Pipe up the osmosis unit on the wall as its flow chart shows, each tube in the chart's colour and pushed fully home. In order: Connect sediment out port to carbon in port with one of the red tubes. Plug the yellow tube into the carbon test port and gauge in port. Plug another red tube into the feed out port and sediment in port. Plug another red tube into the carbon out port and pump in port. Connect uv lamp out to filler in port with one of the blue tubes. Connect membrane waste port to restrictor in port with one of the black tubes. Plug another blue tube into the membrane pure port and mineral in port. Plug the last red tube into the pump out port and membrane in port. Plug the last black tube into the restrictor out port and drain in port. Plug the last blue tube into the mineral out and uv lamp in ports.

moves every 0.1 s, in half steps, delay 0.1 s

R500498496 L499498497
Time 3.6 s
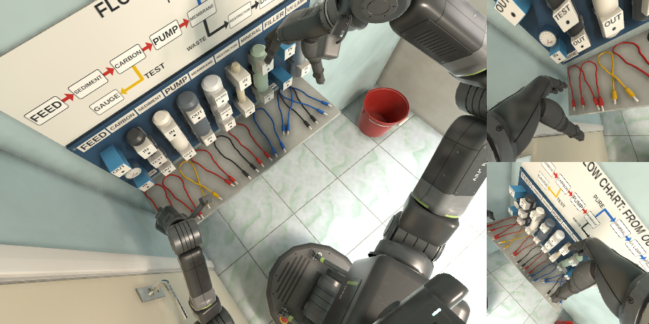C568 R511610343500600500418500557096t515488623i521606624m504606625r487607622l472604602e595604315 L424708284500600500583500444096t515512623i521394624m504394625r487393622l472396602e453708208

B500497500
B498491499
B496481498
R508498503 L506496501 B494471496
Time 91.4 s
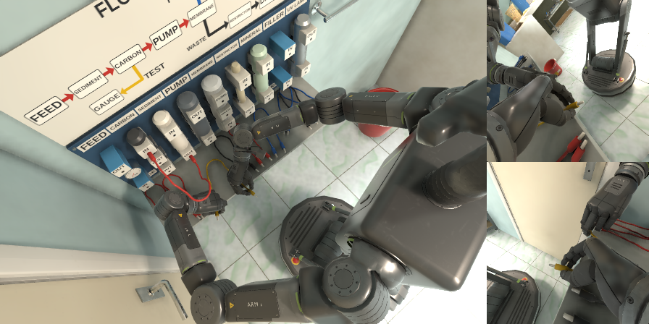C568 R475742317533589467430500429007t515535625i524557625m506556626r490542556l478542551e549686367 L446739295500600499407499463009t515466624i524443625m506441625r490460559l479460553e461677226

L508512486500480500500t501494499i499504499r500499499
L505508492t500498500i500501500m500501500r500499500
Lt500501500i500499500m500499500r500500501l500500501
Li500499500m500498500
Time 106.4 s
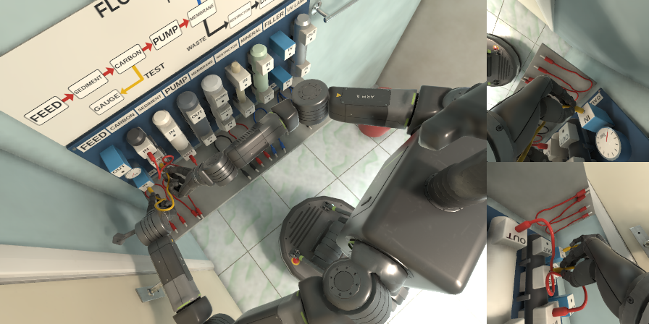C568 R416689318408506540483584449000t515536624i524551626m506551625r490540564l479539558e527657353 L398708304460534585493406534000t514462624i524452625m506447626r490459566l478461560e462669211

Lt501492498i498502499m500504497r500500499l501500499
Ll501499498
Li499502499m500505497r500500499
L496498510r500500499
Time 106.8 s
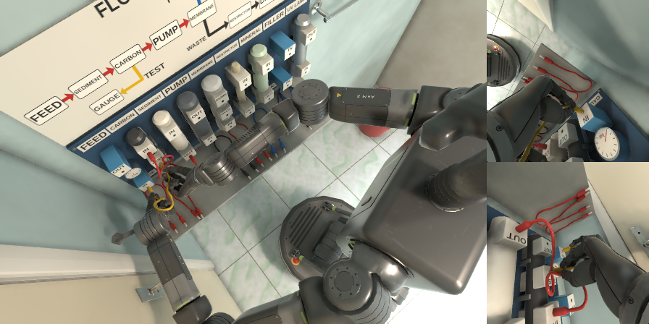C568 R417689318408506540483584449000t515536624i524551626m506551625r490540564l479539558e527657353 L398708304460534585493406534000t514461624i522454624m506447626r490459565l479461559e462669211

L495498508l500500499
R495500516 L492498509
R493502522 L488496511
R490502527 L484496518
R485502535 L480496525
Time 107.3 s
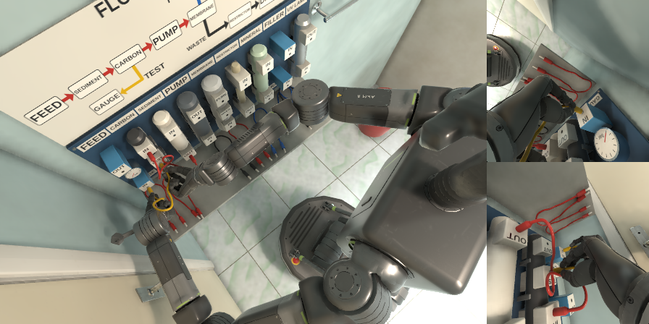C568 R417689318408506539483584449000t514536624i524551626m506551625r490540564l479539558e527657353 L397708304460534585493406534000t514461624i522455624m507447626r490459564l479461558e461669211

R479502541 L477496533t502492498i500501500
R476502546 L473496535
R473502547 L471496539t503490497i499502499m499508497r500500499l500500499
R473504547 L472498537t503494498i499502499m499508497
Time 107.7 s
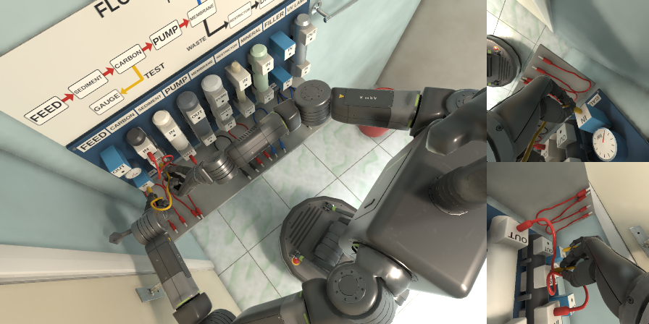C568 R416688318408506538484584448000t513537623i524551626m506551625r490541564l479539558e527657353 L396708304461535585493407535000t513459623i523453625m507444627r490459563l479461558e461670215

hold
hold
hold
R478504543 L481500531t504497500r500500501
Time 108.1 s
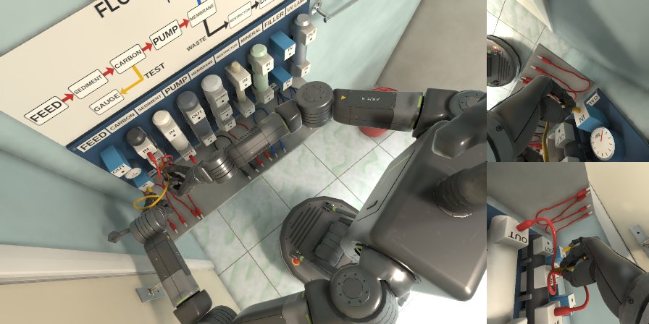C568 R416688319408506538484584448000t513538623i524551626m506551625r490541564l479539558e527657353 L396708305461535585493407535000t511457622i523453625m506443627r490459562l479461557e460670217

R482504540 L485500528
R484506537 L489498526
R487506536 L491498525
R486504538 L490498527
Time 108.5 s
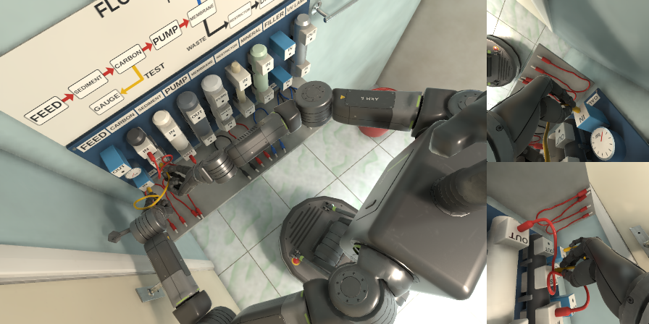C568 R416689319408506538484584448000t513538623i524551626m506551625r490541564l479539558e527657353 L396708305460535585493407535000t511457622i523452625m506443627r490459563l479461557e460670216

R483504542 L488496530
R479502546 L484496533
R475504551 L482498536
R474502552 L479498537t504496499m500511496
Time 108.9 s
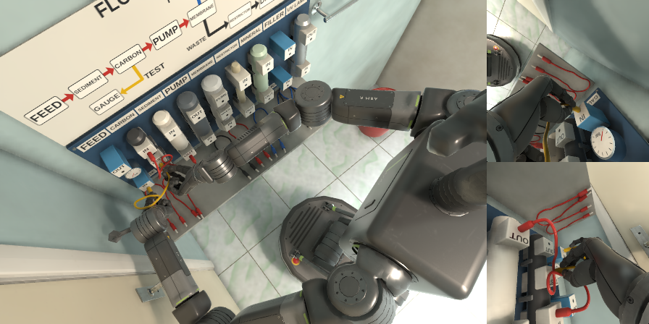C568 R416689319408506538484584448000t512538623i524551626m506552625r490541564l479539558e527657354 L396707305460535585493407535000t511457622i523452625m506443627r490459563l479461557e460670215

R474504552 Lt504494499i499504499
Lt504495499
hold
Lt504493498i498504498m499512495r500500499
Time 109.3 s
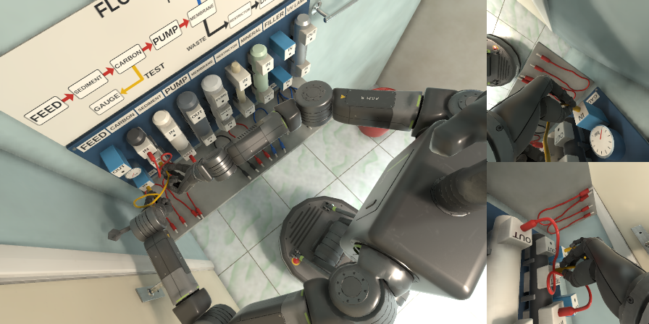C568 R415689320408506538484584448000t512538623i524551626m506552625r490541564l479539558e527657353 L396707306460535585493407535000t512457623i524452625m506443627r490459563l479461557e460670217

hold
R478504543 Lt505491497i498505498m499513495
Lt505495499i499504499m500511496
R480504539l500501499 L486500526t504497500i499503499m501510496
R484502533r500500499 L490500520r500500501
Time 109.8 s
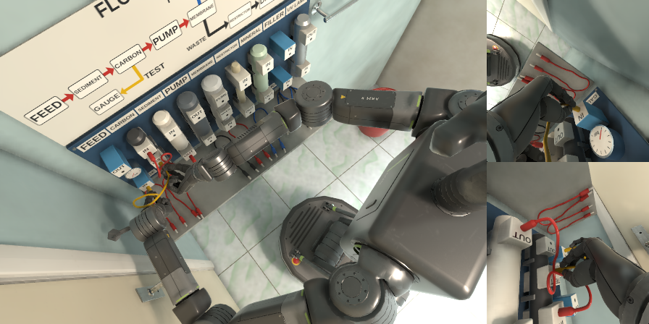C568 R415689320408506538484584448000t512538623i524551626m506552625r490541564l479539558e527657353 L396707306460535585493407535000t511457622i523452625m505443627r490459562l479461557e460670217

R491500522 L494498513
R496500510 L499498506t504495499i499503499m499511496r499500500
R501498506t503504500i499496499m500497499 L503496502t504497499i499501500m499509496
R503498502t503498500i500503500m500504500r500500501l500499501 L504496500t504504500i502491502m500502497r500500501l500500501
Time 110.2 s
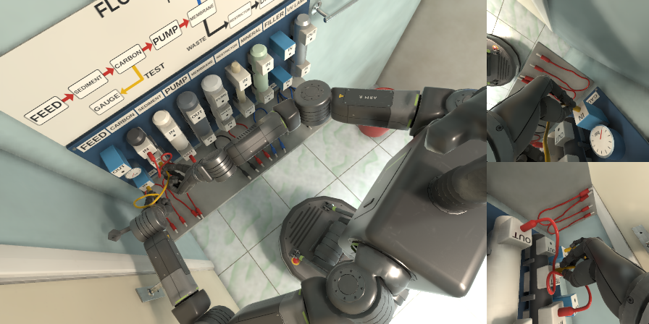C568 R416689320408506539483584449000t512538623i524551626m506552625r490541563l479540557e527657353 L396707306460534585493406535000t512457623i523453625m506443628r490459562l479461557e460669214

R503498502t503492501i501511500m500512500r500500502l500500502 L503496502t503512501i502485501m501494497r500500502l500500502
R502498504t502490501i500515500m500514500l500500502 L503496502t503515502i501482501m500491498r500501503
Rt501490501i499514498m500514500r500500502l500500502 Lt501512501i500481499m500492498r500500503
Rt500492500m500506500r500499502 Li499487499m500495500r500500503l501500501
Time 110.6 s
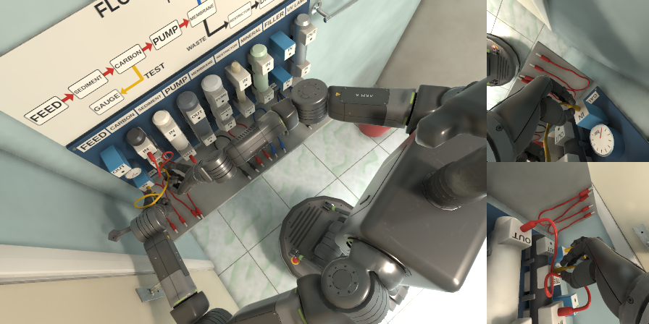C568 R416689320409506540483584449017t515531624i525562626m506564625r490541565l479540559e527657354 L396707306460534585494406534017t515469624i525439626m506436625r490460564l478461558e461669213

Rt500494500i499503499m500501500r499499502 Lt500502500i499496500m500499500
Li500501500r500500502
R506498499i500499501 L504498498
R512500496 L505496492i500502500
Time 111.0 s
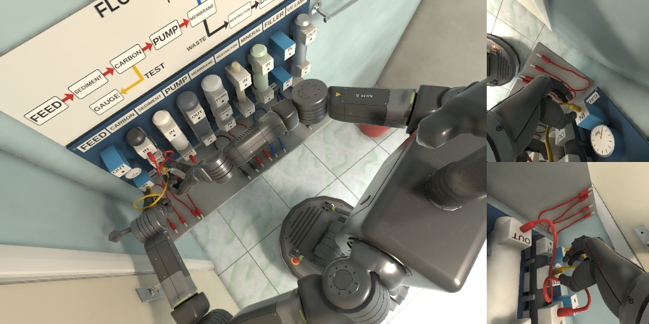C568 R416689320409506540483584449027t515525624i523567625m506567625r490540567l478539560e527657353 L396707305460534585494406534025t515473624i524432625m506433625r490460566l479461559e461669212

R526500485e503498507 L512494477
R544502471t500500501 L525492457
R562500454r501500500 L540492436
R580504437 L555490419
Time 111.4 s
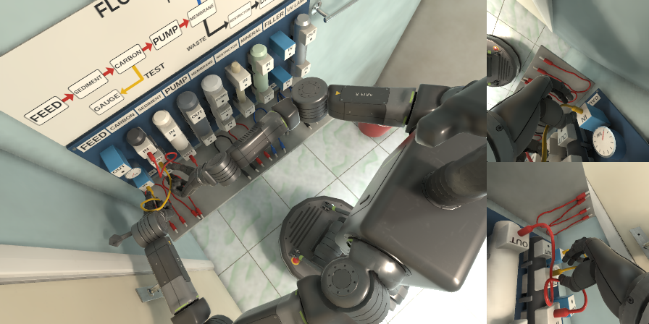C568 R421690316409506540483584449026t515525624i523566626m506566625r489540567l478539560e528658356 L399707300460534585494406534024t515473624i524434625m506434625r490460567l479461559e464666204

R590500424497500498500t500501500r500500499e504516500 L564488408498498503500r500500499
R598500419490502494500e501516494 L571488401492494505500
R599496421478506486500t500504499i500498499e500516488 L576492401480490509500t500498500
R604498421464510478500t500508498i500496499m500498499r500501498l501500499e497508486 L578498405468484510500t501494499i500502500m500502500r500500498l500500499
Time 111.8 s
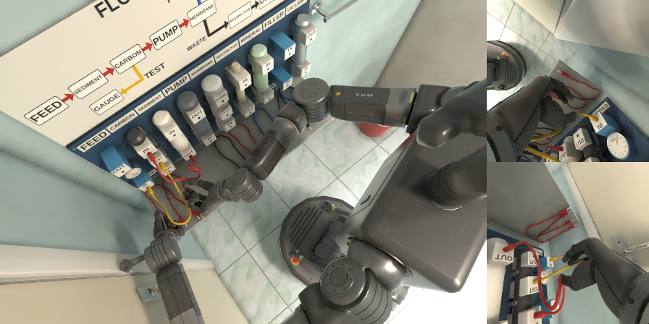C568 R438690302409510540485583446025t515526625i523566626m506566625r490540566l478539560e529661356 L410705282457535583495407537024t515473624i524434625m506434625r490460566l479461559e472654186

R609502431453516470500t500503500i500499500m500499500r500501500e500508493 L579508415456480510500t500499500i500500501m500500501r500500499l500500501
R614512449445520463500t500504499i500498500m500498500r500500499l500500499e512534500 L577518426445478508500t500496499i500502500m500502500l500500499
R613524474437528458500t500507498i500497499m500497499r500500497l500500497 L573528447439482504500t500502500i500501500m500501500r500500501l500500501
R604538499430536454500t500498500i500501500m500500501r500500501l500500501 L568534470433488498500
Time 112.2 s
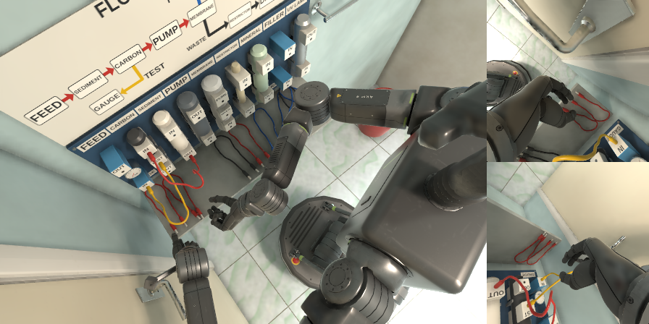C568 R456692291416535542492568427019t515531624i524564625m506565625r490540565l479539559e530664356 L423707267446551567495419558020t515470624i524434626m506434625r490460565l479461559e475648181

R586550528426544452500 L563538501434504492500t500502501
R566560553426550452500m500501501r500500502l500500502 L560542535437522487500e456590593
R550566574432554455500 L560540570445546487500e459582604
R545570582437556458500 L564536597450568490500e459562611
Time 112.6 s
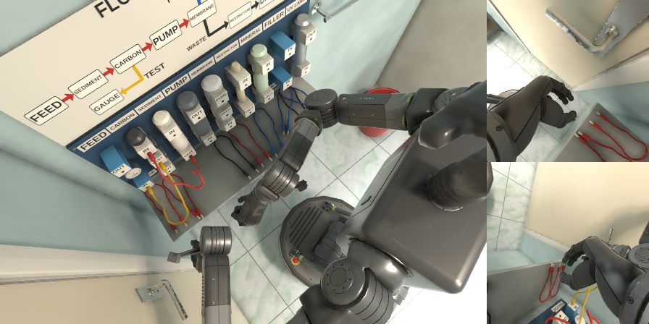C568 R475704295448579532482527405020t515529624i524564625m506565626r490540566l479539560e546684364 L437716265451578540496453588021t515471625i524436625m506435625r490460566l478461560e467665197

R549570585443554462500 L568532613457588494500e455528613
R556566580450550467500 L565528623459602498500e447486615
R565558574461544471500 L546524619460608503500e452468611
R573550564472538473500 L528522607459606505500e465472598
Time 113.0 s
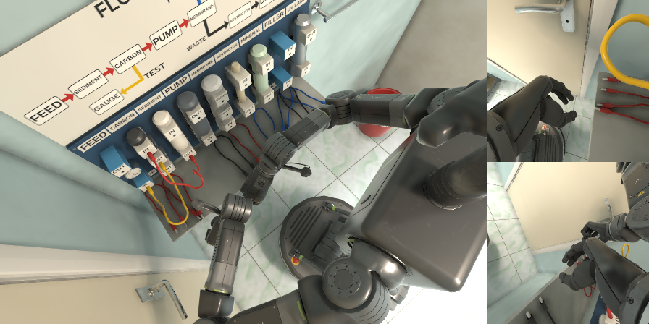C568 R486718310478597512453500412021t515529624i524564625m506565625r490540566l478539560e566696372 L450723286476590536547478585020t515471625i524436625m506435625r490460566l478461560e458666219

R577544555480532476500 L505524586459596505500
R574536544485524479500 L482522559463578503500
R566528534490518482500 L459518531467560500500
R552518526494514487500 L440516505472540496500
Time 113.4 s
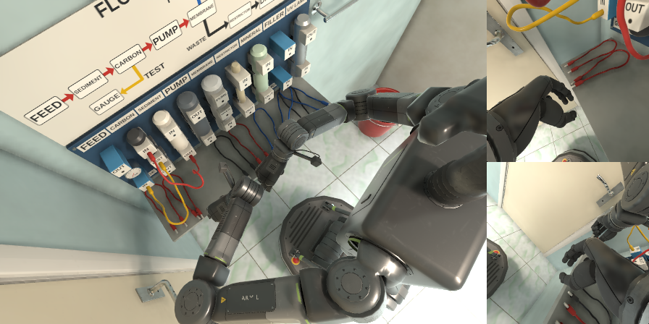C568 R499726319493600502437497422021t515529624i524564625m506565625r490540566l478539560e579700376 L450728300490597523586497551020t515471625i524436625m506435625r490460566l478461560e455664229

R535512515498510492500e532498513 L430514487477524495500
R521506508 L427512478480514494500
R508502503499502497500 L432510476483508494500
L444508479485506493500
